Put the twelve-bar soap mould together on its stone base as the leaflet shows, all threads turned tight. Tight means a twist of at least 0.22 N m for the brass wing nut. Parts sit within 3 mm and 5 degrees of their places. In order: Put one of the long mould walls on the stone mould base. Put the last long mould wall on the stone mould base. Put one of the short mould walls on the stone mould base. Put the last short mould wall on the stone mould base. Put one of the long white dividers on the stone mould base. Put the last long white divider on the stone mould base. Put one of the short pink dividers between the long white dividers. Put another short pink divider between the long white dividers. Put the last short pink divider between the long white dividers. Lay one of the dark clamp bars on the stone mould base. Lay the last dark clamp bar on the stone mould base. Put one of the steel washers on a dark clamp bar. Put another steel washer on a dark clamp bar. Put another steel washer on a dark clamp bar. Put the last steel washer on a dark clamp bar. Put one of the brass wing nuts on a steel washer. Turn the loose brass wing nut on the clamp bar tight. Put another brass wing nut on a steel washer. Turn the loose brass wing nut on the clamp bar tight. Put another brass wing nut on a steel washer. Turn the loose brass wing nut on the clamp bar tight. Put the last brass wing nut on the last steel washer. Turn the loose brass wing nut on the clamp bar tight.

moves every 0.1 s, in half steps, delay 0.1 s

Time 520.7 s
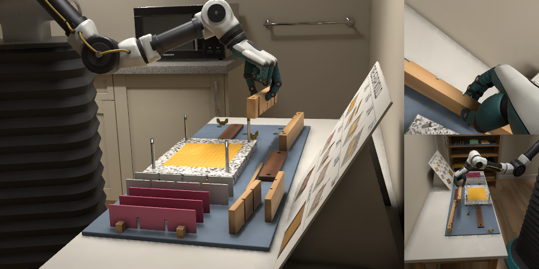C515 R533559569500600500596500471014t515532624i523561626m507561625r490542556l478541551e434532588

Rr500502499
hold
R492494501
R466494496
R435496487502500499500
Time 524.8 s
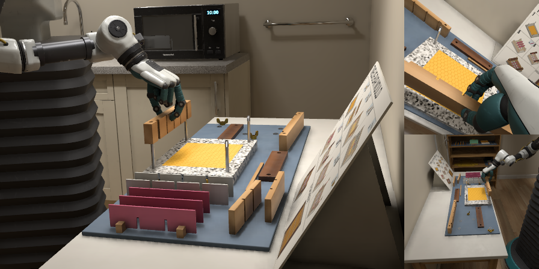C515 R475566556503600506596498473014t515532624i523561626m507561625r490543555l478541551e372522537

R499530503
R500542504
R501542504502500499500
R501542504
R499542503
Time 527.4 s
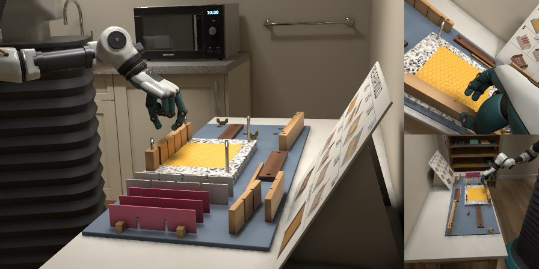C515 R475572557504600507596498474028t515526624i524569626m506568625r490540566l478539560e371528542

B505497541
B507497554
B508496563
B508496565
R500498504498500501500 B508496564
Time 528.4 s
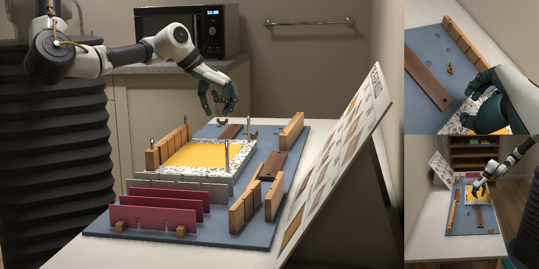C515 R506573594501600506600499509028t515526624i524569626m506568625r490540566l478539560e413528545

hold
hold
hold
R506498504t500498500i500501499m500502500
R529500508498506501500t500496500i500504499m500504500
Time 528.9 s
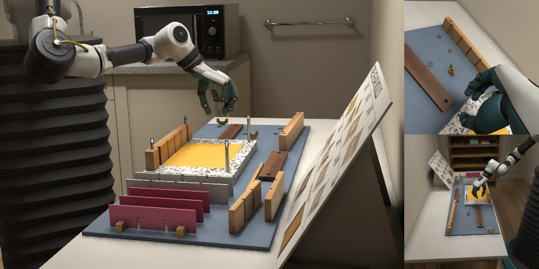C515 R505572593501600507600498508028t515526624i524569626m506568625r490540566l478539560e412528545

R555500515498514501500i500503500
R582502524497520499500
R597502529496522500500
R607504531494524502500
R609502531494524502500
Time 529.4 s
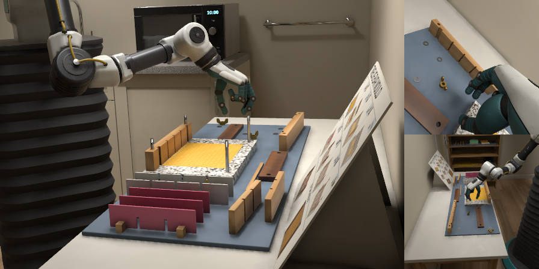C515 R523573597501600505600499494035t515522624i524572625m506572625r490540566l478539560e426542572

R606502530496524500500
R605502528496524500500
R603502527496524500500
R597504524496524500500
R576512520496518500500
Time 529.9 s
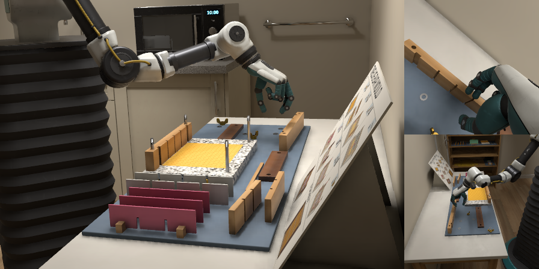C515 R549575604500600502597501474035t515522624i524572625m506572625r490540566l478539560e449538597

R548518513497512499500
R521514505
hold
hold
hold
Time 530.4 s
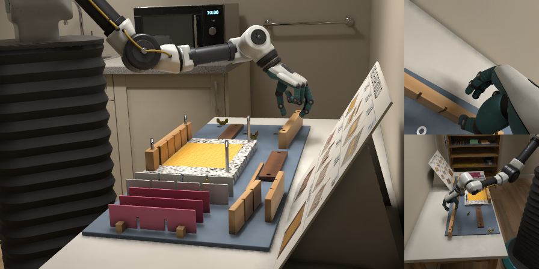C515 R558578606500600500595501467035t515522624i524572625m506572625r490540566l478539560e455533603

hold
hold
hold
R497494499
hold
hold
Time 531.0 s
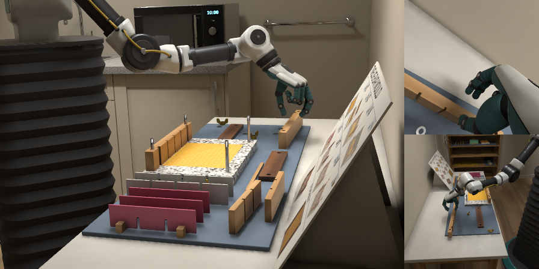C515 R558578606500600500595500467035t515522624i524572625m506572625r490540566l478539560e455534603

hold
R498502527
R500510549498500501500t500504500i500496500m500496500
R499526548t501505500i500498500m500498500l501500499
R499538524t500503500i500497500m500497500l501500500
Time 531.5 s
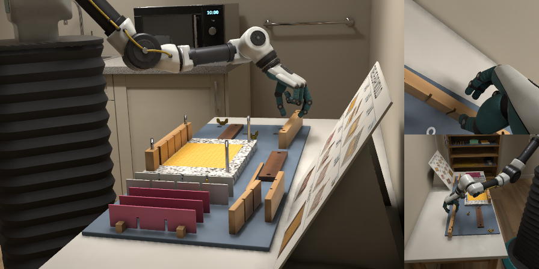C515 R559581613499600500595500467030t515525624i524569625m506570625r490540566l478539560e456533608

R498544505t500506499i500497499m500498499r500500499l500500499
R497540499t500503500i500495500m500496500r500501500l500501500
R497524499t500503500m500496500
Rt500502501i500497501r500500501l500500501
Rt500503500i500495500m500496500
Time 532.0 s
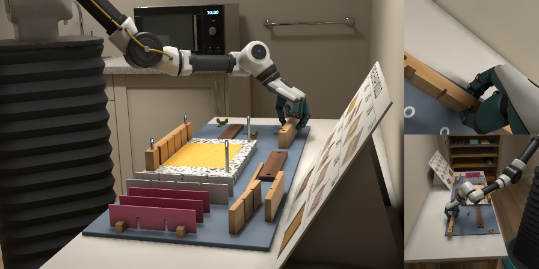C515 R559590613499600500595501467020t515529624i524564626m506565625r490541566l479539559e456532610

Rt500499500i500494500m500496501
Ri500496500m500496501
Ri500500499m500495500
Rm500494499
Rt500503499i500498499m500499499
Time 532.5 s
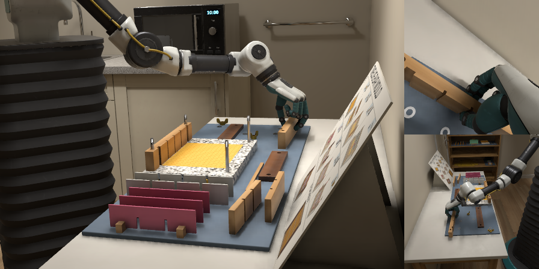C515 R559589613499600500595500467018t515527625i524561625m506560626r490540566l478539560e456532610

Rt501511498i499494499m500497498r500500498l501500499
Rt501518495i498490498m500494497r500500497l501500497
R498494501t502521494i498490497m499490496
R498480501r500500497l501500497
R498462501i498489497r500500497
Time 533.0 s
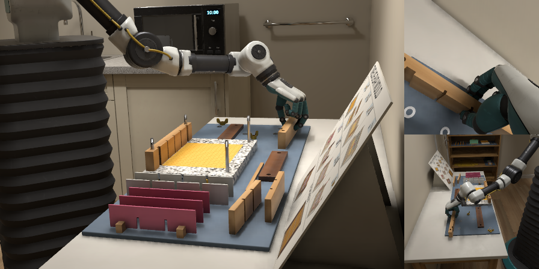C515 R559589613499600500595501467014t515529624i523559625m506559625r490540563l479539557e456532610

R496444501i498489496r500500497l500500498
R496434501r500500497l500500498
R496438501
R498448501t502521493r500500497l500501498
R498468501
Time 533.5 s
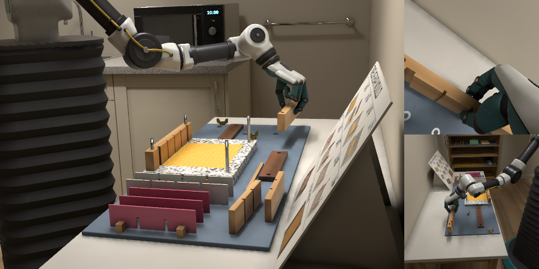C515 R559576613500600500595500467014t515529624i523558625m506559625r491540559l479539554e456533608

hold
Rr499501499l500501498
hold
hold
Rt501520493r500502499l500501499 B499499499
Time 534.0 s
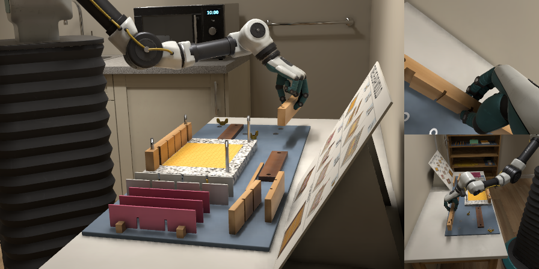C515 R559574613499600500595500467014t515529624i523559625m506559625r490541557l478541551e456532608

B496494497
B492488493
B488482490
B484477487
B481472484
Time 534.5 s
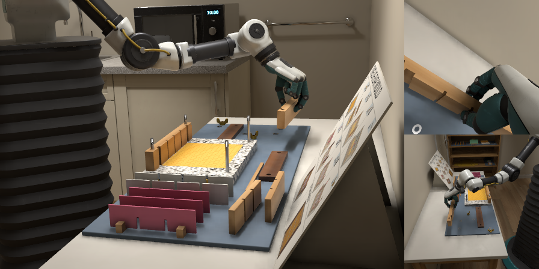C515 R557574602499600499594500465014t515529624i523558625m506559626r490542556l478542551e455532601

B478469482
B476466480
B476465479
B476465479
B476465480
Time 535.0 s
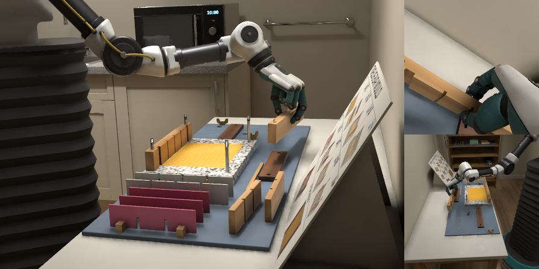C515 R548574564499600500591500458014t514529624i523558625m506559626r490542556l478542551e446532570

B477467481
B479470483
B482474485
B485479487
B489484491
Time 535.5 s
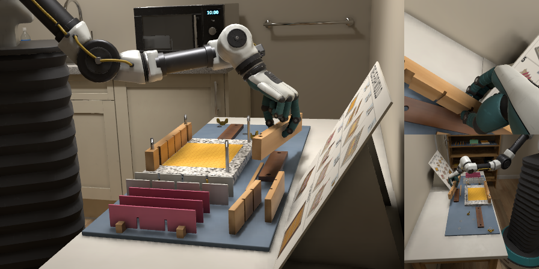C515 R540574536499600500588500452014t514529624i523558625m506559626r490542556l478542551e439532551

B494490495
hold
hold
hold
hold
